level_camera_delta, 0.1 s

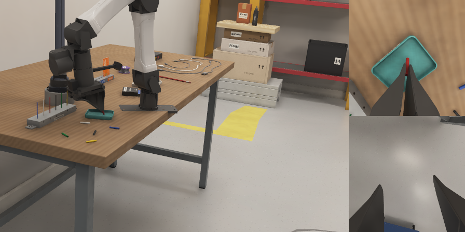R -541 342 1033, 2 100 -1, 95 -2 32, 75. L -197 428 1375, 14 98 10, 62 -1 -79, 5. Camera 459, 3 30 95, 100 -8 0

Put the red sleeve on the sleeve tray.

R500500500 L500500500500500500517
